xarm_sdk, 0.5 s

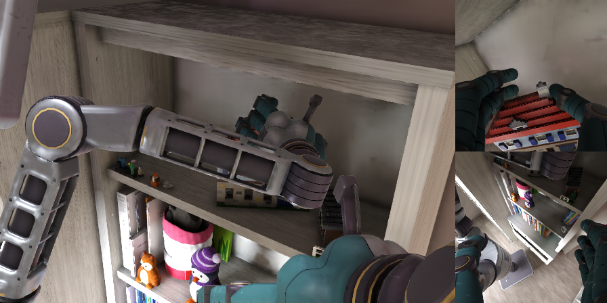R 388 -253 223, 30 69 -66, 89 -45 -7, 202, tips 0 -119 232, 37 116 235, 0 116 235, -37 116 235. L 747 194 244, 56 82 -8, 75 -54 -38, 66, tips 0 55 231, 37 -39 232, 0 -40 232, -37 -77 235. Camera 51 -554 639, 53 74 -43, 82 -57 3
right.set_servo_cartesian([388.4, -253.4, 222.6, -174.2, -48.8, 58.9])
right.set_gripper_position(850)
right.move_thumb(0.0, -119.0, 232.1)
right.move_index(36.8, 116.4, 234.7)
right.move_middle(0.0, 116.4, 234.7)
right.move_ring(-36.8, 116.4, 234.7)
left.set_servo_cartesian([746.8, 194.1, 244.3, -101.3, -67.3, -23.7])
left.set_gripper_position(277)
left.move_thumb(0.0, 54.5, 231.4)
left.move_index(36.8, -39.1, 232.2)
left.move_middle(0.0, -39.6, 232.2)
left.move_ring(-36.8, -77.2, 234.9)

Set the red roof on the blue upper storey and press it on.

right.set_servo_cartesian([388.2, -253.7, 222.4, -174.4, -48.7, 59.0])
left.set_servo_cartesian([746.4, 193.9, 244.0, -101.2, -67.2, -23.7])
left.set_gripper_position(482)
left.move_thumb(0.0, 74.4, 231.5)
left.move_index(36.9, -69.0, 234.5)
left.move_middle(0.0, -69.5, 234.6)
left.move_ring(-36.9, -92.8, 235.0)
